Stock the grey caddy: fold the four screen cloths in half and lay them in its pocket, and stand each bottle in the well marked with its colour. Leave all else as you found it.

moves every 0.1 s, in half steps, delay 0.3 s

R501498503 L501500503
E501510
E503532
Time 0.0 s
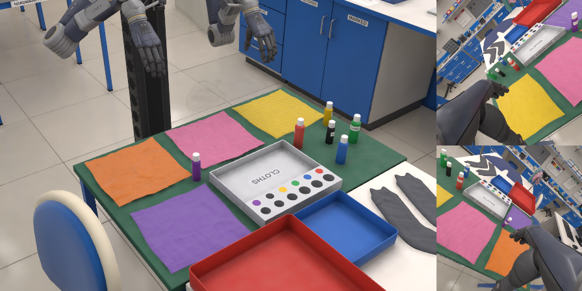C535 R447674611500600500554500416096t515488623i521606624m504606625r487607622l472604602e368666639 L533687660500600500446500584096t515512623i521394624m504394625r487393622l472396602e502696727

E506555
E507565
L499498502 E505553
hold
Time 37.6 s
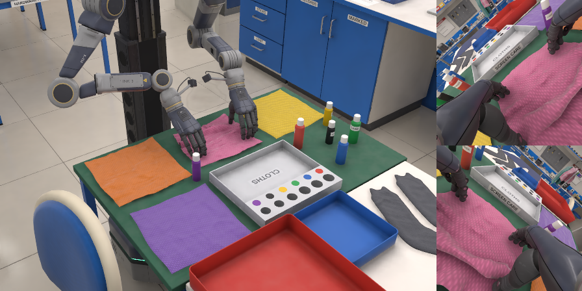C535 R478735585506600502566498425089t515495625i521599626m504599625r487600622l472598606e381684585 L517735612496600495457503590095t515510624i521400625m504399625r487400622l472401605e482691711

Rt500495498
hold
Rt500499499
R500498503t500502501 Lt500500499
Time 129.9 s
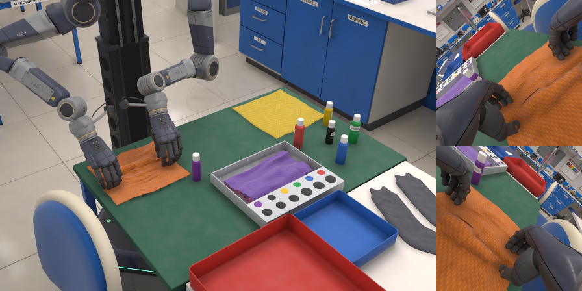C535 R418735542505600502569498427035t515523624i521574626m504573625r488575622l472576609e331651585 L454735568497600496454502589039t515479624i521426625m504425626r487425622l472423609e486700660

Rt499496501i500499500m500501500r500497500 Lt501487498i500506499m500503499
Rt500504500i500498500m500499500r500494500l500495500 Lt501487497i500507499
R498506503t501509499i500496499m500497499 Lt501488498m500503500r500501500l500501500
Rl500496500 Lt500495499m500503500r500502500l500503500
Rt500506499r500498500l500497500 Lt500502501r500503500
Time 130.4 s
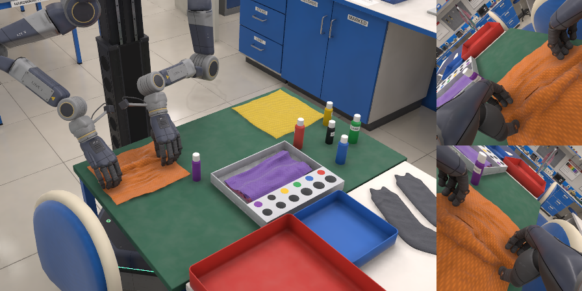C535 R418735543505600502569498427036t515522624i521572625m504574625r488572622l472574609e331651585 L454735569496600496454502589030t515474623i521430625m504427625r487430622l472428609e486700660

Rt500503499 Lt499504502i500499501r500503500l500503500
Rt500507499i500498500m500498500r500499500 Lt500504502
Rt501509499i500497500 Lt500505501i500498501r500499500l500499500
Rt501512498i500496500m500497500 Lt500504501m500499501r500500499l501500500
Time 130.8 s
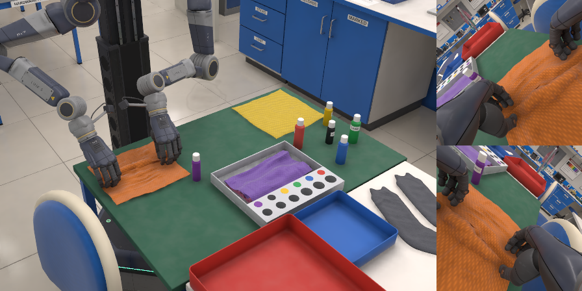C535 R418735543505600502569498427030t515525624i521569625m504571625r488567622l472569610e331651585 L454735569497600496454502589021t516466622i521433624m504428625r487432622l472430609e486700660

Rt501514497i500496499m500496499r500499500l500499500 Lt499509501i500500501m500503501r500498500l501498500
Rt501514497i500496499m500496499r500498500l500498500 L500504503t499505501i500502500m500504500r500501500l500501500
Ri500496499m500496500r500497500l500497500 Lm500504500
Rt500504499m500497500r500497500 Lt500498500i500502499m499500500r500504500l500504500
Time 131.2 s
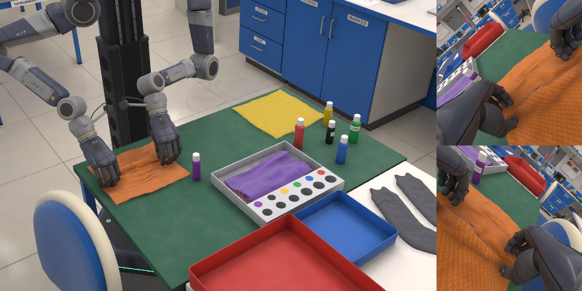C535 R418735543505600502569498427019t516533623i521565624m504569624r488566622l472568610e331651585 L454735569497600496454502589024t515469623i521431625m504429625r487433621l473431609e486700660

Rm500497500r500497500l501497500 Lt500492499i500504499m500501500
Rt499499500m500497500 Lt501487497i500506498m500502499
Rt499496502i500501501r500498500l500498500 Li500506499m500504499
Rt500500501i500499500m500496500 Lt501492497r500501500l500501500
